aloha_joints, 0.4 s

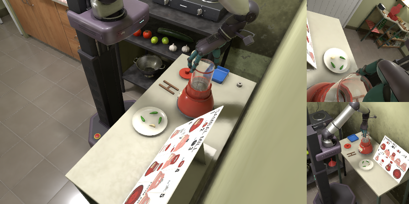R joints 1 53 29 83 143 -89 -9, 495 61 251, -1 -1 -100, -67 -74 1, 80, tips 16 -2 125, 23 96 127, 6 89 126, -10 43 56, -22 42 51. Torso joints 847. Base. Camera 738 -569 803, -40 51 -77, 79 62 0
[0.025, 0.920, 0.509, 1.453, 2.502, -1.551, -0.157, 0.83, 0.016, -0.002, 0.125, 0.023, 0.096, 0.127, 0.006, 0.089, 0.126, -0.010, 0.043, 0.056, -0.022, 0.042, 0.051, 0.847, 0.000, 0.000, 0.000]

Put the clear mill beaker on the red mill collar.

[0.029, 0.900, 0.515, 1.460, 2.509, -1.560, -0.161, 1.00, 0.015, -0.014, 0.122, 0.023, 0.104, 0.125, 0.006, 0.107, 0.125, -0.010, 0.041, 0.060, -0.022, 0.041, 0.054, 0.847, 0.000, 0.000, 0.000]
